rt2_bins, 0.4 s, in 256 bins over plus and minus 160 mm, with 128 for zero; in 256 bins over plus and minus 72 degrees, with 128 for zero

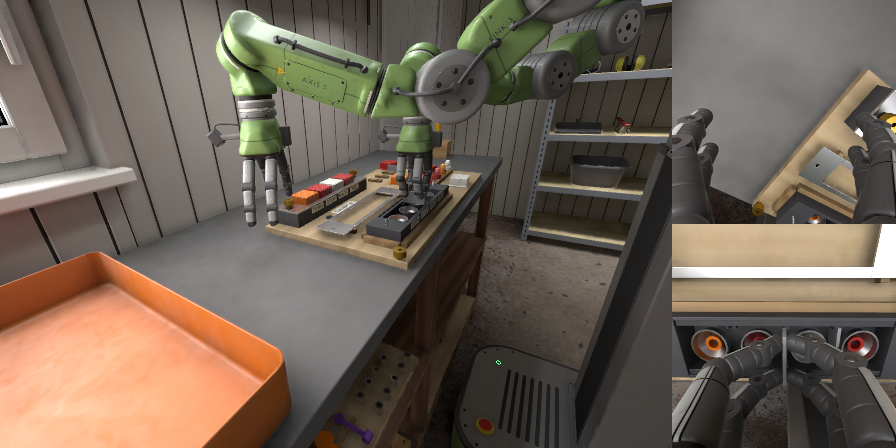R 375 148 927, 0 1 -100, 2 -100 -1, 0, tips 18 -6 146, 18 8 146, -18 8 146, -18 -7 146. L 546 427 968, 0 0 -100, 53 -85 0, 126, tips 18 74 147, 18 -74 147, -18 -74 147, -18 74 147. Base. Camera 144 801 1152, 52 -75 -40, -83 -55 -6

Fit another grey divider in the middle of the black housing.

0 128 129 127 128 128 127 254 128 128 128 128 128 128 128 128 128 128 128 128 128 128 128 128 128 128 0 128 128 128 128 128 128 128 128 128 128 128 128 128 128 128
